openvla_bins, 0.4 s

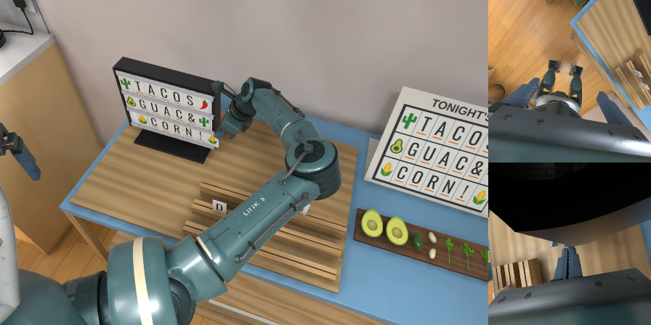R -71 -83 938, -49 41 77, 30 -75 59, 1. L -398 28 515, -6 60 80, 95 -21 23, 110. Base. Camera 832, 7 -60 -80

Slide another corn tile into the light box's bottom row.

128 128 128 127 129 128 38 128 128 128 128 128 128 255 128 128 128
